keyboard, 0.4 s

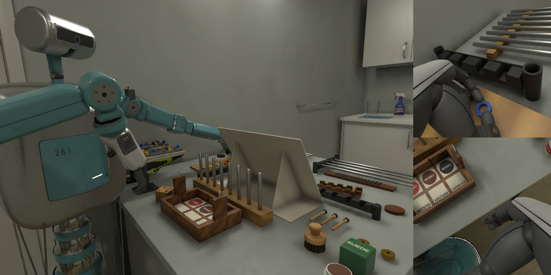R -210 181 562, -43 65 62, 67 70 -27, 96, tips 15 -12 123, 21 106 124, 4 106 125. L 172 407 1404, 41 91 1, 2 0 -100, 9, tips 19 -29 107, 18 -63 108, 6 -44 64. Base. Camera 416, -1 18 98, 100 4 0

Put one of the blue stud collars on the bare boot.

L> a7 r22 s1 x9 thumb -1 6 2 index -1 -5 3 middle 0 -1 -1
